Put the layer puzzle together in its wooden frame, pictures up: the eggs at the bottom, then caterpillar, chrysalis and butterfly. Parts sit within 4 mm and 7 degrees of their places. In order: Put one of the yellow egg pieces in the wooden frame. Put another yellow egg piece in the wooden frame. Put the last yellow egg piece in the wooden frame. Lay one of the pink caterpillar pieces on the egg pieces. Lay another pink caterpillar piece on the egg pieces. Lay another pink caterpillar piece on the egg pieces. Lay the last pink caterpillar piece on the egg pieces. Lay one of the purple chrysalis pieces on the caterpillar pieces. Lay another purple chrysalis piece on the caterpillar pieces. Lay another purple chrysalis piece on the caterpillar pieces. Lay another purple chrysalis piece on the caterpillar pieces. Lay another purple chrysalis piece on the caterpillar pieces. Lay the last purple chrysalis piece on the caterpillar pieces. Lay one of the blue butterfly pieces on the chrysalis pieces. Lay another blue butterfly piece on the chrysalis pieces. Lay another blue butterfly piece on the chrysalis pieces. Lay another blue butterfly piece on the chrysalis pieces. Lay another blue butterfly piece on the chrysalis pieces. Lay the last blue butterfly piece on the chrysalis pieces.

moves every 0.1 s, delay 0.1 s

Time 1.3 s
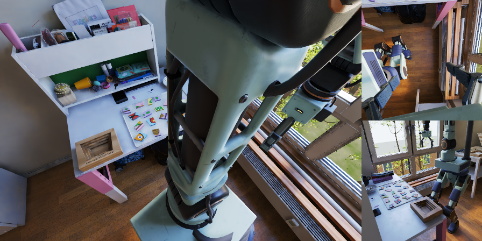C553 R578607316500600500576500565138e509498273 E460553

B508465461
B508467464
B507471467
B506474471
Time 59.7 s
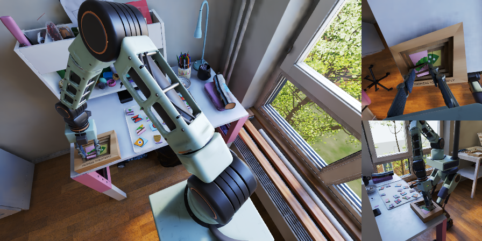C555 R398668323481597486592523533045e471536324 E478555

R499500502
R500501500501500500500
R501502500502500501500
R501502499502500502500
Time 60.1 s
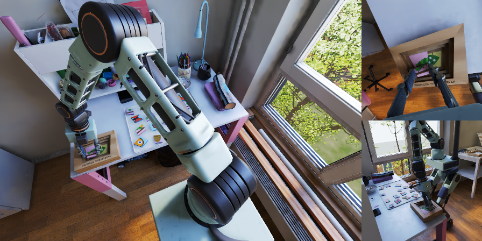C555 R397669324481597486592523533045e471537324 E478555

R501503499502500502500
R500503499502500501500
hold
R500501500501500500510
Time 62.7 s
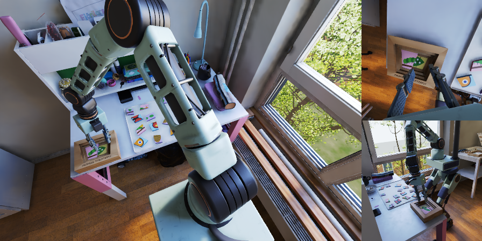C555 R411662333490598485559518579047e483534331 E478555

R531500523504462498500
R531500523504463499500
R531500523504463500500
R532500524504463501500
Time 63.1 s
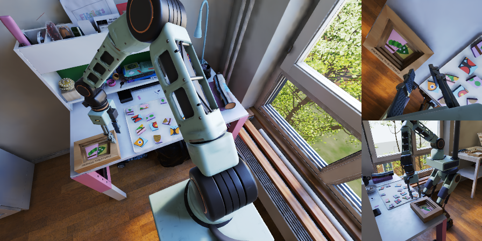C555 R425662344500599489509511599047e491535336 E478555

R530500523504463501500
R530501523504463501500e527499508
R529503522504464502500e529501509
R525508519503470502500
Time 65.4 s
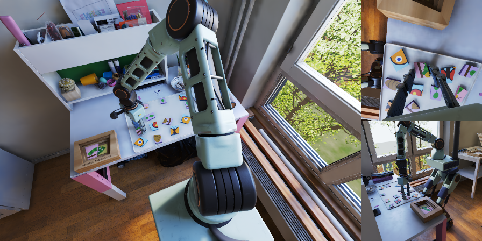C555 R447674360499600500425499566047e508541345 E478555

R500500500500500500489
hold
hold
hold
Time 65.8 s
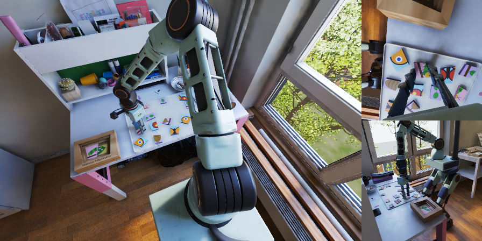C555 R447674360499600500425499566039e508541345 E478555

hold
R500500500500500500497
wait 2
R499493500
R498484498499501499500
R491473493499503498500
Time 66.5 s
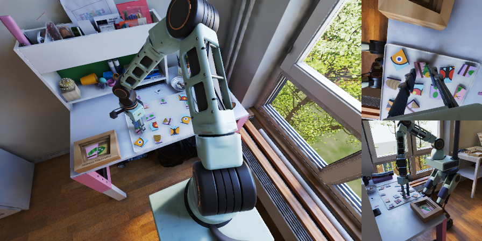C555 R447672360499600500425500566038e508540345 E478555

R483468488499505497500
R472474479498508495500
R464486473497510493500e465506495
R458495470496511492500
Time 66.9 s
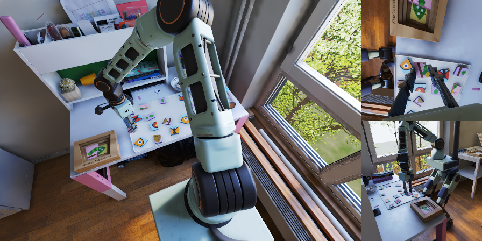C555 R438661353505600497432505573038e503535341 E478555

R458499469495512492500
R459500469495512492500
R459501469496511493500
R460503470496511494500
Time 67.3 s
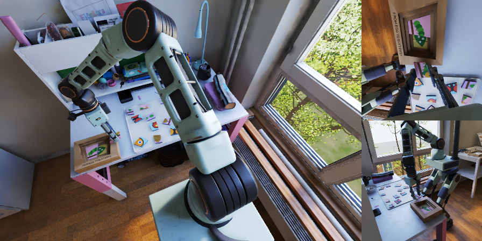C555 R422660341515598489445517582038e485543338 E478555

R466505475496509495500
R476503483497507497500
R485501489498504499500
R493500495499502500500
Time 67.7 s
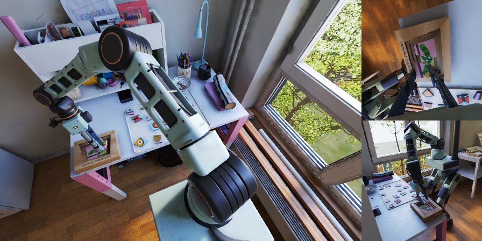C555 R407662330521596481459527587038e470553334 E478555

hold
hold
hold
hold
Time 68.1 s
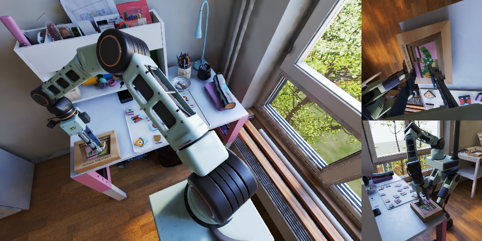C555 R406662329521596480460527588038e469554334 E478555

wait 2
R500504500
R500509500499500501500
R500512500
R501512500500500501500
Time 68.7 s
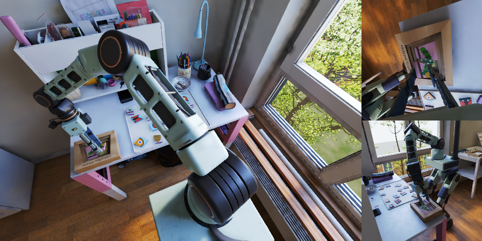C555 R406664329520596479460528587038e469555334 E478555

R500508500e501506504
R500505500e501505503
R500504501
R500504500
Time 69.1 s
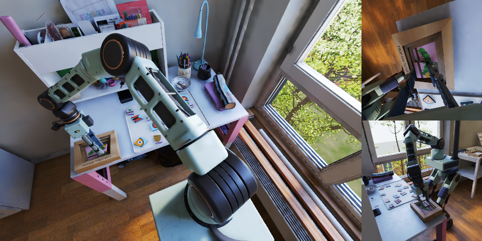C555 R406668329520596479460527587038e469557335 E478555

R499502500
R498501499
R498500499500500501500
R500501500499500502500
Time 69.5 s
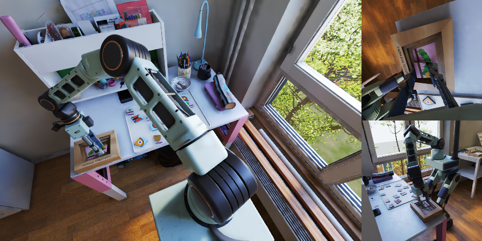C555 R405668329520596479460527587038e468558335 E478555

R501502501498501503500
R502503501498501504500
R502503500498501504500
R502503501498501504500
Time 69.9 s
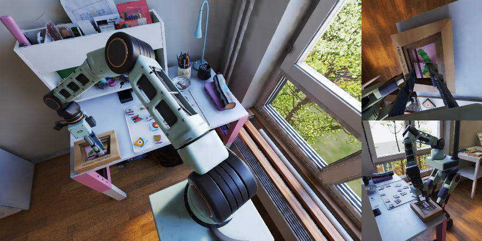C555 R406669329515596477459527587038e471557337 E478555

hold
R500501500499500501504
hold
hold
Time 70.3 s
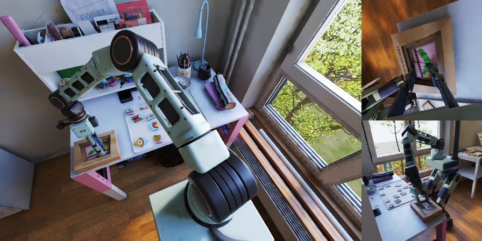C555 R406670329511596475459527587043e473557339 E478555

hold
hold
R501500499
R502500498
hold
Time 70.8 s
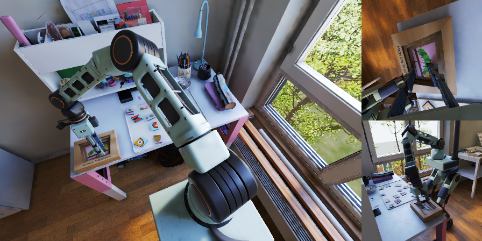C555 R406670329512596475459528587043e473557339 E478555

R500500500
hold
hold
R500491500
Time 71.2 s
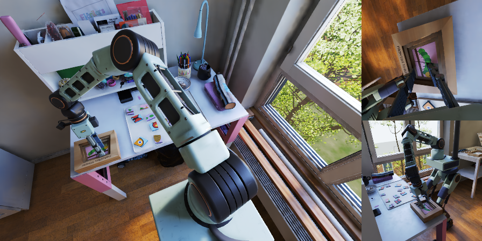C555 R406670329511596475459528587043e474557339 E478555

R500482500500500500514
R500479500
R501484501500501500500
R504491507501506500500
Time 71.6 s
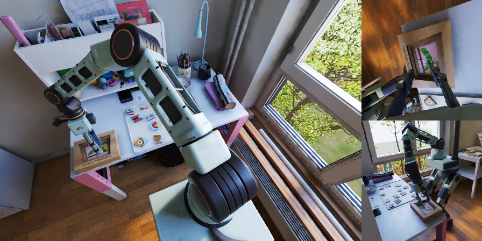C555 R406663329511596475459527587056e475553338 E478555

R509497516502512500500
R516500528503522501500
R521500537504530501500
R525499545505535501500
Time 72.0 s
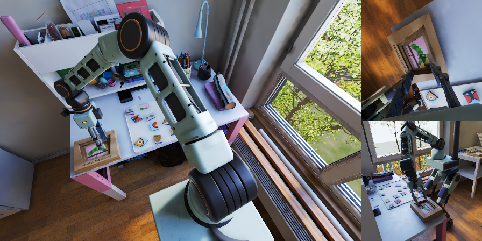C555 R411662337505597477481524595057e481549339 E478555

R526500547505537500500e528485505
R527500548505538499500
R528500548505538498500
R527500547505538497500
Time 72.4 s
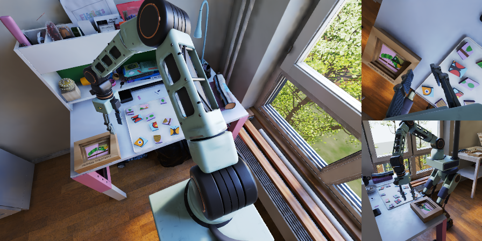C555 R423662358494599485535517592057e492542341 E478555

R527500548505538497500
R527500549505538496500
R527500547504537495500
R527500547503537495500
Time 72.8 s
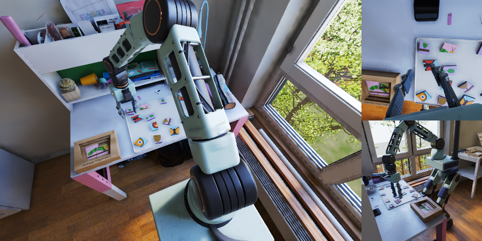C555 R435662379493600495580508559057e496538340 E478555

R527500546502536495500
R522500538502531496500
R516500528502523496500
R509500517501513498500
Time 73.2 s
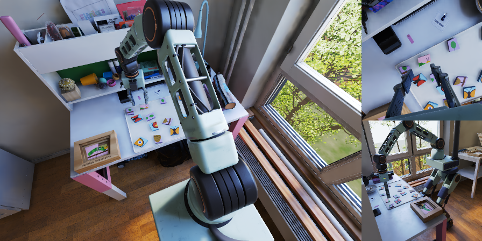C555 R445662397498600499599502513057e494541342 E478555

R504503507500506499500
R502509502e501506504
R500513500
R500513500
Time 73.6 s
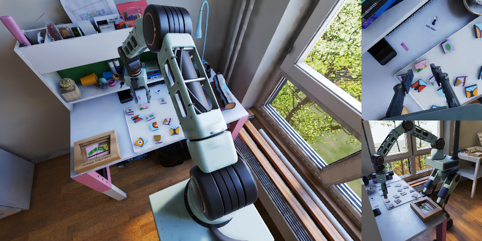C555 R447664400500600500600500504057e494544343 E478555

R500510500
hold
hold
R499500500
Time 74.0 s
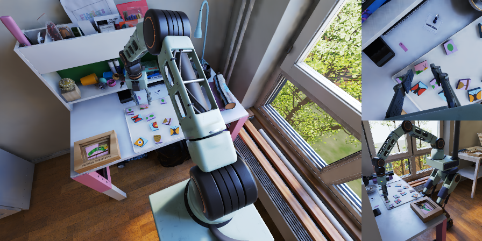C555 R447668400500600500600500504057e493547344 E478555

hold
hold
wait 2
R500503500
R500506500501500500500
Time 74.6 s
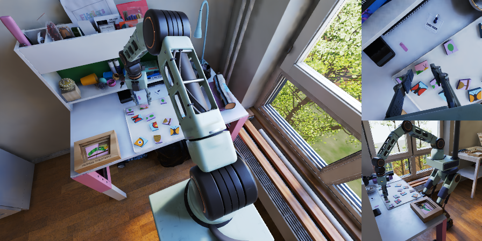C555 R447668400500600500600500504057e493547344 E478555

R500510500
R500513500
R500512500
R500509500
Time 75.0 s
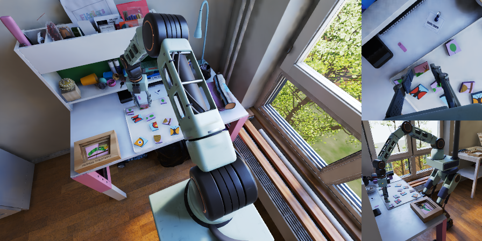C555 R447673400500600500600500504057e492549345 E478555

R500505500501500501500
R500504500
hold
hold
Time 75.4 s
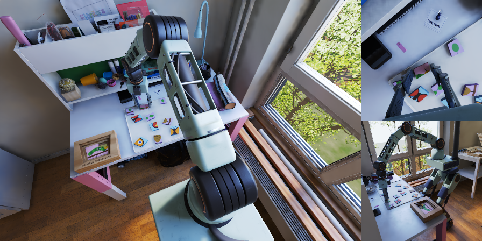C555 R447675400499600501600501504057e492550346 E478555

R500500500500500500488
hold
hold
hold
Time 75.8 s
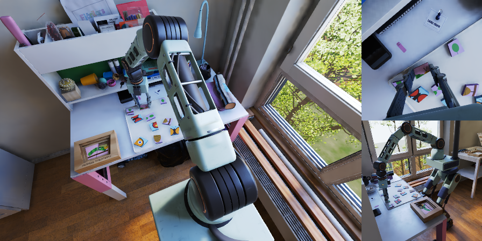C555 R447675400499600501600501504049e492550346 E478555

hold
hold
R500492499500500500497
R498483497500499499497
R493473490500499499497
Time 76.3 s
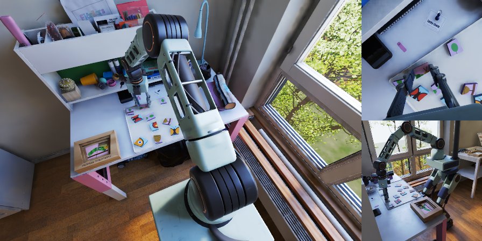C555 R447673399499600501600501504047e492549345 E478555

R487468481501499499500
R481474470502498498500
R475485461502497498500
R471495457502497497500
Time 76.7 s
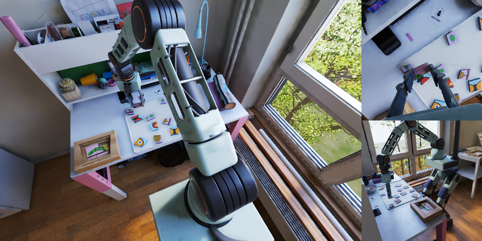C555 R440661390501600504600498507047e489539338 E478555

R470498455502497497500
R470500455502497497500e478492479
R471500455502497497500
R470500455502497498500
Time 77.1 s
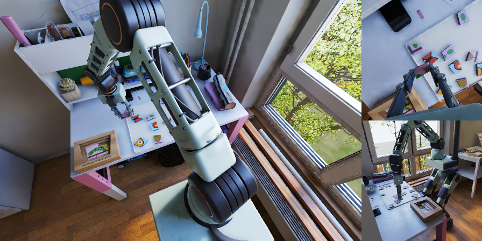C555 R428661370505600507599494511047e480534328 E478555

R470501454502497498500
R470500454502498498500
R470500456502497498500
R473502460502497498500
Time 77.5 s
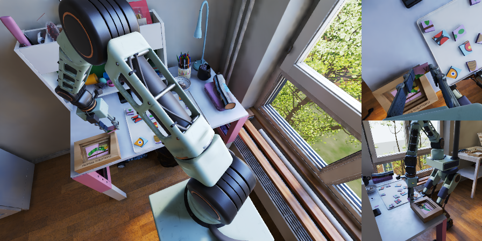C555 R414661350508599511598490515047e469532317 E478555

R476504464501498498500
R482504473501498499500
R489502483
R496500493
